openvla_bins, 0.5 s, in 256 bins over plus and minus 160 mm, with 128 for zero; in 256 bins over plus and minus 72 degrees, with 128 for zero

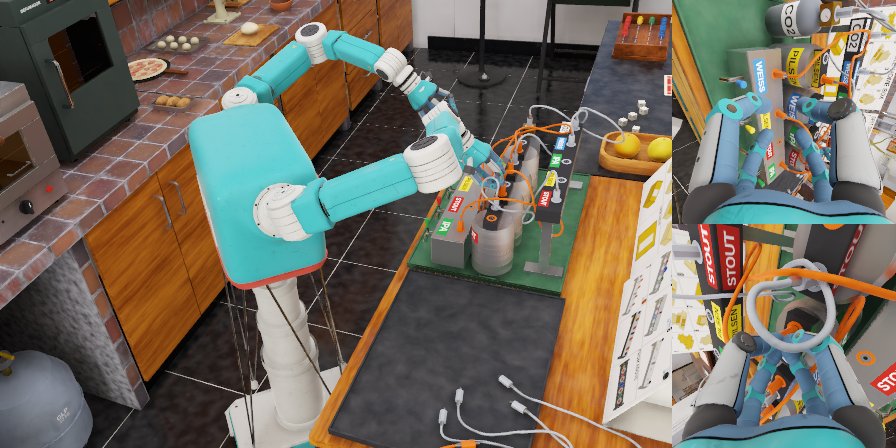R 394 -102 1643, 69 66 29, -36 -4 93, 1, tips 0 -9 122, 7 0 120, 0 6 121, -9 0 123. L 306 -290 1855, 75 64 16, 66 -76 -3, 36, tips 0 25 123, 25 0 123, 0 -25 123, -25 0 123. Base. Camera 1138, -11 -80 -59

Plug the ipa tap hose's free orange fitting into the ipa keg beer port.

128 128 128 128 128 128 75 128 111 131 146 128 133 128 147 132 107 128 133 128 128 128 128 128 128 73 128 128 128 128 128 128 128 128 128 128 128 128 128 128 128
